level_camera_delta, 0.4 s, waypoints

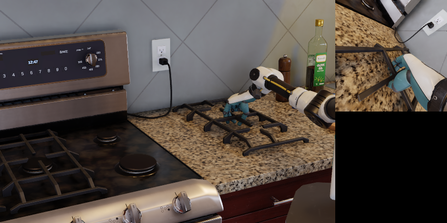R 246 711 1996, -10 99 12, -91 -14 40, 17, tips 14 27 123, 23 70 124, 6 49 123, -10 41 59, -21 40 53. Camera 1768, 0 32 95, 100 1 0

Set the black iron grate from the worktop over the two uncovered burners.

R498480501501500500485t504527491i499484497m499489495r500501498l500502498
